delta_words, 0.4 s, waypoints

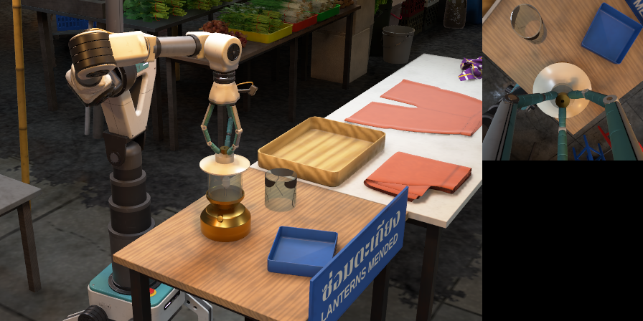R -49 829 1885, 0 100 0, -29 0 -96, 24, tips 0 -18 199, 16 9 199, -16 9 199. Base. Camera 1092, 0 42 91, 100 0 0

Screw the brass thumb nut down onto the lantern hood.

R up 1 ccw 48 open 7t500496500i503502500m496502500 B500500500
